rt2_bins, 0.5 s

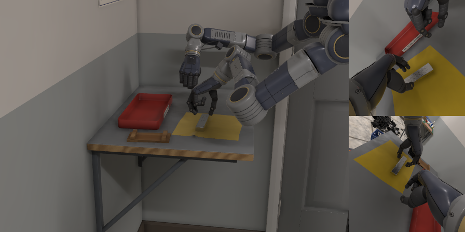R 536 -214 930, 0 0 -100, -1 100 0, 14, tips 15 26 124, 15 67 125, 6 44 75, -10 40 66, -22 39 60. L 482 -65 902, 2 0 -100, -100 8 -2, 40, tips 15 -19 125, 24 -74 126, 6 -74 126, -10 -41 66, -21 -39 59. Base. Camera 309 1471 1417, 17 -93 -33, -98 -18 0

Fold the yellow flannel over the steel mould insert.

0 128 128 128 128 128 128 217 128 128 128 128 128 128 128 128 128 128 128 128 128 128 128 128 128 128 128 128 128 85 128 151 127 123 104 127 128 153 92 128 128 128 128 128 128 128 128 128
